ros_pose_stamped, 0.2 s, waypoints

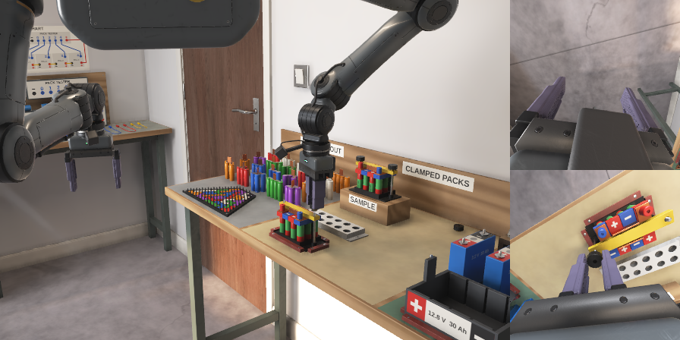R 176 -344 124, 0 0 -100, 99 13 0, 25. L 261 187 184, 0 0 -100, 0 -100 0, 94. Base. Camera -907 2 523, 95 -17 -27, -18 -98 -2
right_pose: {position: {x: 0.1757, y: -0.3441, z: 0.1240}, orientation: {x: 0.659, y: 0.752, z: 0.000, w: 0.002}}
right_gripper: {position: 0.0248}
left_pose: {position: {x: 0.2609, y: 0.1865, z: 0.1842}, orientation: {x: -1.000, y: 0.000, z: 0.000, w: 0.000}}
left_gripper: {position: 0.0940}
base: {forward: 0.0000, left: 0.0000, turn_left: 0.000}

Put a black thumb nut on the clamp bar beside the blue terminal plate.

right_pose: {position: {x: 0.1763, y: -0.3435, z: 0.1224}, orientation: {x: 0.660, y: 0.751, z: 0.000, w: 0.002}}
right_gripper: {position: 0.0149}
left_pose: {position: {x: 0.2607, y: 0.1867, z: 0.1845}, orientation: {x: -1.000, y: 0.000, z: 0.000, w: 0.000}}
